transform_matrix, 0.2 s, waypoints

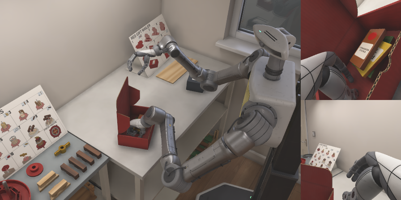R 710 -170 282, 21 59 -78, 95 7 31, 34, tips 15 26 134, 25 76 135, 6 76 136, -11 76 132. L 626 59 19, 4 17 -98, -96 27 1, 8, tips 16 -32 134, 17 -66 134, 7 -47 80, -11 -44 71. Base. Camera 189 1140 1257, 24 -73 -64, -95 -32 1
right matrix: -0.243 0.947 0.212 0.710 0.804 0.074 0.590 -0.170 0.543 0.313 -0.779 0.282; gripper: 0.034; thumb: 0.015 0.026 0.134; index: 0.025 0.076 0.135; middle: 0.006 0.076 0.136; ring: -0.011 0.076 0.132
left matrix: -0.265 -0.963 0.043 0.626 -0.947 0.268 0.175 0.059 -0.180 0.006 -0.984 0.019; gripper: 0.008; thumb: 0.016 -0.032 0.134; index: 0.017 -0.066 0.134; middle: 0.007 -0.047 0.080; ring: -0.011 -0.044 0.071
base: 0.000 0.000 0.000

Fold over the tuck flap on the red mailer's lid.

right matrix: -0.258 0.941 0.219 0.719 0.813 0.089 0.575 -0.160 0.522 0.327 -0.788 0.281; gripper: 0.031; thumb: 0.015 0.028 0.134; index: 0.025 0.075 0.135; middle: 0.006 0.075 0.136; ring: -0.011 0.074 0.132
left matrix: -0.264 -0.963 0.043 0.625 -0.948 0.268 0.172 0.060 -0.178 0.004 -0.984 0.009; gripper: 0.015; thumb: 0.015 -0.028 0.135; index: 0.016 -0.072 0.135; middle: 0.007 -0.047 0.079; ring: -0.011 -0.044 0.072
